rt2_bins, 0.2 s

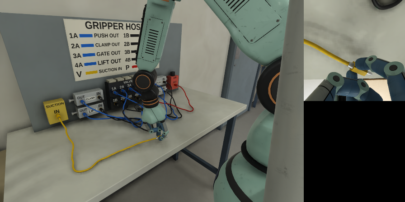R 326 45 37, -7 -18 -98, -35 -92 20, 18, tips 0 27 99, 12 3 142, -11 2 143. Base. Camera -83 405 413, 72 -58 -37, -63 -78 -1

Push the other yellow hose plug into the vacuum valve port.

0 131 122 136 117 132 139 249 128 128 128 128 128 128 128 128 128 128 128 128
